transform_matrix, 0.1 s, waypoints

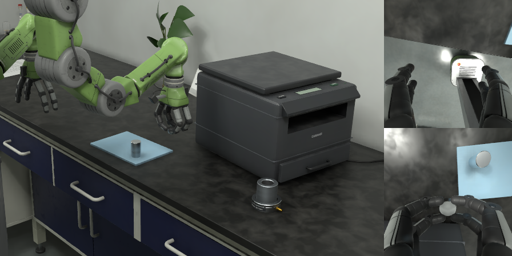R 522 -183 915, 0 1 -100, 16 99 1, 11, tips 18 -14 130, 18 13 131, -18 12 131, -18 -13 131. L 360 279 940, 0 0 -100, 0 -100 0, 126, tips 18 74 147, 18 -74 147, -18 -74 147, -18 74 147. Base. Camera -860 -1364 1630, 73 58 -36, 63 -78 2
right matrix: -0.987 0.158 0.000 0.522 0.158 0.987 0.013 -0.183 0.002 0.013 -1.000 0.915; gripper: 0.011; thumb: 0.018 -0.014 0.130; index: 0.018 0.013 0.131; middle: -0.018 0.012 0.131; ring: -0.018 -0.013 0.131
left matrix: 1.000 0.000 -0.002 0.360 0.000 -1.000 -0.001 0.279 -0.002 0.001 -1.000 0.940; gripper: 0.126; thumb: 0.018 0.074 0.147; index: 0.018 -0.074 0.147; middle: -0.018 -0.074 0.147; ring: -0.018 0.074 0.147
base: 0.000 0.000 0.000

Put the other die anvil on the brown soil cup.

right matrix: -0.987 0.159 -0.001 0.505 0.159 0.987 0.003 -0.285 0.001 0.003 -1.000 0.915; gripper: 0.000; thumb: 0.018 -0.010 0.128; index: 0.018 0.004 0.126; middle: -0.018 0.004 0.126; ring: -0.018 -0.004 0.126
left matrix: 1.000 0.000 -0.002 0.360 0.000 -1.000 0.000 0.279 -0.002 0.000 -1.000 0.940
